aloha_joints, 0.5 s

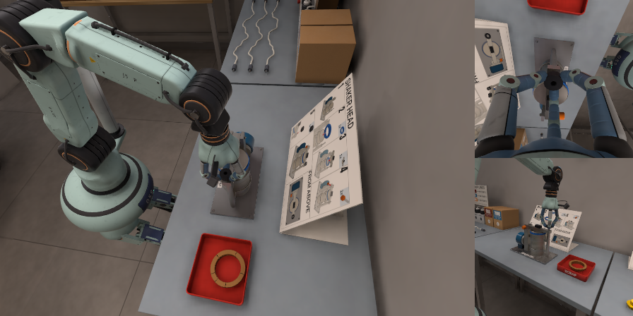R joints 16 2 96 3 71 -166, 407 -112 203, 0 0 -100, -86 51 0, 24, tips 0 -21 146, 17 10 146, -17 10 146. Torso joints 181. Camera 506 -439 731, -11 58 -81, 99 6 -9
[0.283, 0.043, 1.682, 0.056, 1.239, -2.901, 0.17, 0.000, -0.021, 0.146, 0.017, 0.010, 0.146, -0.017, 0.010, 0.146, 0.181]

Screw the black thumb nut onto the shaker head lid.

[0.282, 0.046, 1.692, 0.056, 1.225, -2.800, 0.15, 0.000, 0.011, 0.126, -0.020, -0.012, 0.115, 0.019, -0.012, 0.115, 0.181]
